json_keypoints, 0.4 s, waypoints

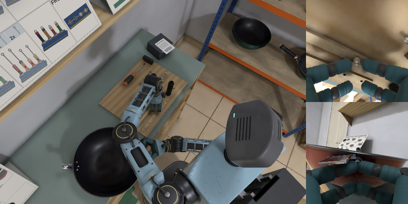R 308 170 61, 31 90 31, 92 -37 16, 0, tips 19 -7 110, 19 8 110, -19 6 110, -19 -7 112. L 469 -73 17, -13 -16 -98, 75 -67 0, 12, tips 18 14 109, 19 -14 109, -19 -14 109, -19 14 109. Base. Camera 105 348 1090, 32 -34 -88, -60 -80 9
{"right": {"points": [271.0, 61.7, 24.1, 298.6, 173.3, 59.9, 316.9, 165.9, 63.1], "thumb": [18.6, -6.7, 109.6], "index": [18.6, 8.3, 109.7], "middle": [-18.6, 6.3, 110.4], "ring": [-18.6, -6.6, 112.2]}, "left": {"points": [485.0, -54.0, 134.1, 480.7, -83.6, 16.8, 457.0, -62.4, 16.6], "thumb": [18.3, 13.8, 109.2], "index": [18.6, -14.1, 108.6], "middle": [-18.6, -13.7, 108.7], "ring": [-18.6, 14.3, 109.2]}, "base": [0.0, 0.0, 0.000]}

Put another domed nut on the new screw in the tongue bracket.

{"right": {"points": [271.0, 61.6, 24.3, 298.6, 173.3, 60.0, 316.9, 165.9, 63.2], "thumb": [18.6, -3.0, 107.2], "index": [18.6, 2.2, 105.4], "middle": [-18.6, 3.8, 108.8], "ring": [-18.6, -4.5, 111.2]}, "left": {"points": [485.2, -53.7, 134.1, 477.1, -79.9, 16.7, 461.0, -65.6, 16.6], "thumb": [18.3, 8.8, 109.2], "index": [18.6, -9.1, 109.6], "middle": [-18.6, -8.7, 109.7], "ring": [-18.6, 9.3, 109.2]}, "base": [0.0, -0.1, 0.000]}
